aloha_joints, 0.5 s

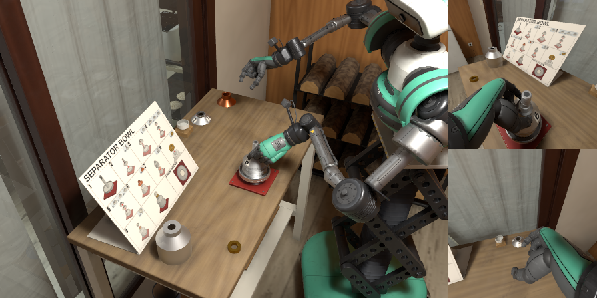R joints 42 83 -53 128 28 -59 128, 497 -300 1036, 50 39 -77, 61 -79 -1, 33, tips 15 14 124, 15 80 125, 6 44 74, -10 40 66, -21 39 59. L joints 43 25 -78 111 -7 -88 136, 461 -25 919, 45 -45 -77, -71 -70 -1, 24, tips 15 -20 124, 15 -73 125, 6 -45 66, -10 -42 58, -22 -40 53. Torso joints 337. Base. Camera 493 1097 1846, 5 -78 -63, -100 -6 -2
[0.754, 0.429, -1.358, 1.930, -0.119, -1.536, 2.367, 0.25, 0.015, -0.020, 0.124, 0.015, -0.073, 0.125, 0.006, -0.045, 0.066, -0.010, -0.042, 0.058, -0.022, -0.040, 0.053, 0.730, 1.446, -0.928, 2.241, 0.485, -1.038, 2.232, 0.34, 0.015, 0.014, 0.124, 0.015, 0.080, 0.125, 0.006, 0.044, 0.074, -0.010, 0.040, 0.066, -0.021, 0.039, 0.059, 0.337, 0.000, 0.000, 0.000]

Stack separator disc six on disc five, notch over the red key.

[0.752, 0.445, -1.351, 1.964, -0.113, -1.553, 2.359, 0.29, 0.015, -0.018, 0.124, 0.015, -0.077, 0.125, 0.006, -0.045, 0.066, -0.010, -0.042, 0.058, -0.022, -0.040, 0.054, 0.793, 1.199, -0.998, 1.947, 0.355, -1.142, 2.300, 0.38, 0.015, 0.012, 0.124, 0.015, 0.083, 0.125, 0.006, 0.044, 0.073, -0.010, 0.040, 0.066, -0.021, 0.039, 0.059, 0.337, 0.000, 0.000, 0.000]
